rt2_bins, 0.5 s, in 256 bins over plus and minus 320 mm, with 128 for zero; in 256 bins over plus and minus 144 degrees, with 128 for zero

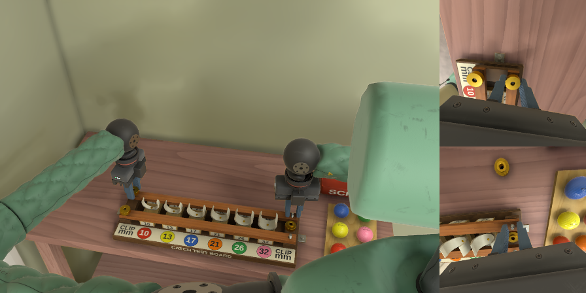R 625 -15 65, 0 0 -100, -12 -99 0, 19. L 741 426 62, 0 0 -100, 93 -38 0, 30. Base. Camera -148 223 1022, 74 -4 -67, -6 -100 -1

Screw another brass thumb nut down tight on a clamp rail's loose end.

0 128 128 128 128 128 79 212 128 128 129 128 128 76 210 128 128 128
